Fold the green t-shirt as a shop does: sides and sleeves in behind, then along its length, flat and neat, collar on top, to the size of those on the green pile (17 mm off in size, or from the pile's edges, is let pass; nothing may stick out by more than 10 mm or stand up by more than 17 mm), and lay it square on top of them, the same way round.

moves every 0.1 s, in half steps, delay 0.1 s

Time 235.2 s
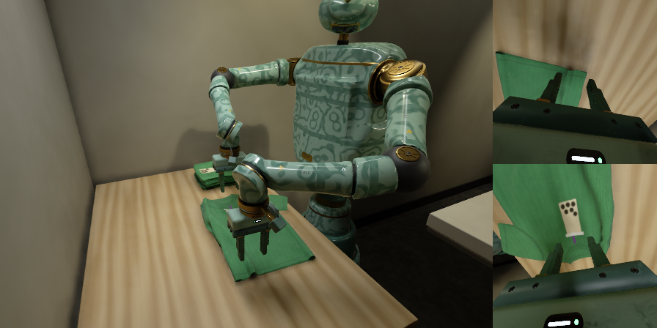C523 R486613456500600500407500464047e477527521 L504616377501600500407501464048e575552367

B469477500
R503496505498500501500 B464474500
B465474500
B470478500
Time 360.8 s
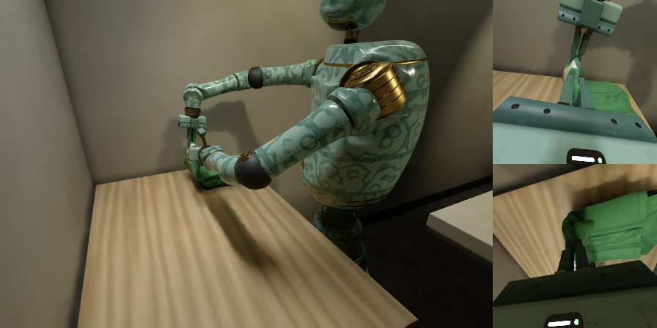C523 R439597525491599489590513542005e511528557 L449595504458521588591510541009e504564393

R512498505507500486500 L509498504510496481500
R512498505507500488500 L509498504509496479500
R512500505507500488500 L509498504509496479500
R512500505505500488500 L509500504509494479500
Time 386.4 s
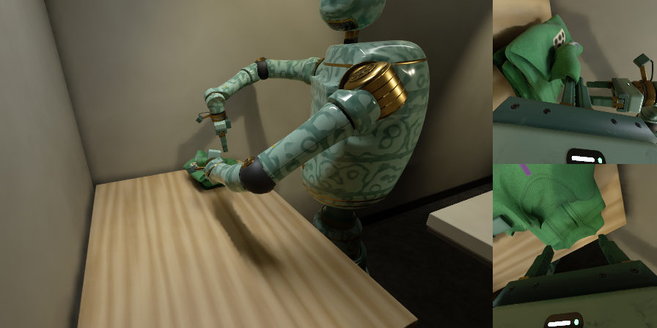C523 R477601530517598510485493599086e519520569 L462606506477521595512404524004e507568395

R510528497494470500504
R507528496494472500500
R503528497496474499500
R499528498496476499500
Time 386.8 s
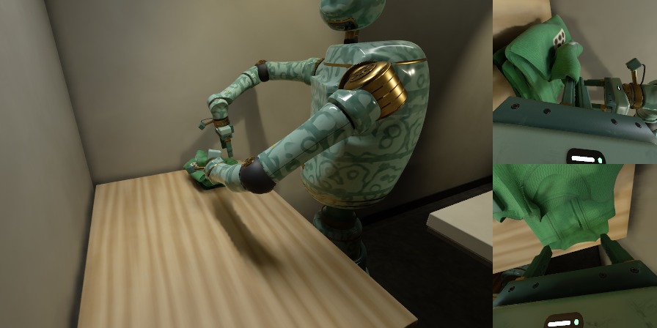C523 R479607530516598509464498593093e519522569 L462606506477521595512404524004e507568395

R499524498496480501500
R500514500498488501500
R500504500500496500503
R500500500
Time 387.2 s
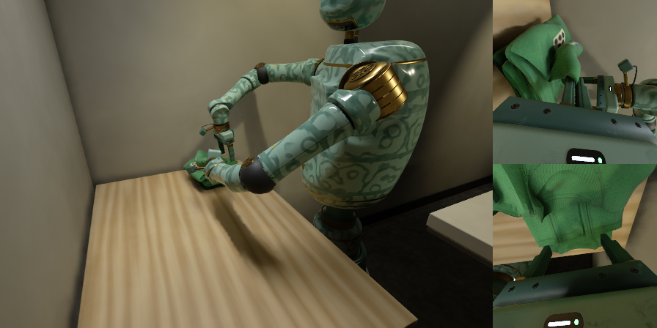C523 R479612529515599509451500587093e519525569 L462606506477521595512404524004e507568395

hold
hold
hold
R500506500
R498514499
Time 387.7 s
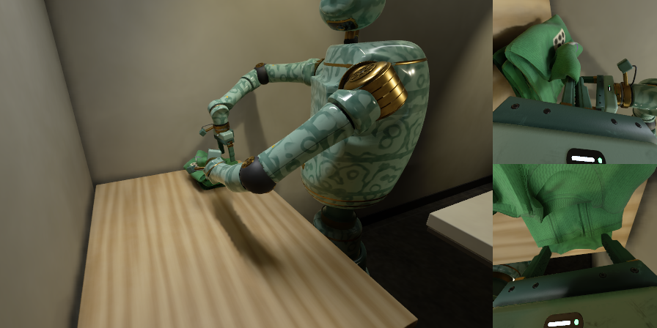C523 R479613530515599509451500587096e518525568 L462606506477521595512404524004e507568395

R496520499
R495522497
R498522499
R498518499
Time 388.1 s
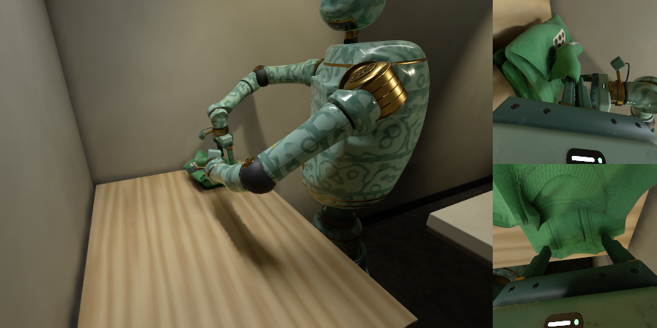C523 R478617529515598509451500587096e518527567 L462606506477521595512404524004e507568395

hold
hold
hold
R500500500
R500504500498498501500
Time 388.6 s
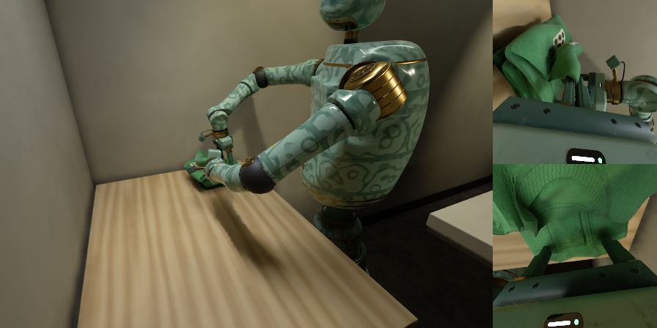C523 R478618529515599509451500587096e517529566 L462606506477521595512404524004e507568395

R500506500
R502506499500500500500
R502506499
R500508500
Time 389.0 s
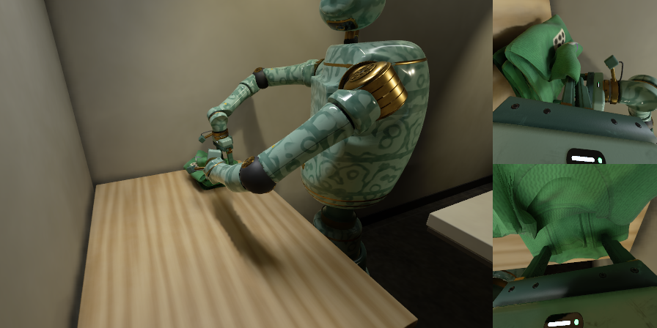C523 R477620529515599508450500587096e517530566 L462606506477521595512404524004e507568395

R500508500500500500497
R500508500
R502506499
R502498499
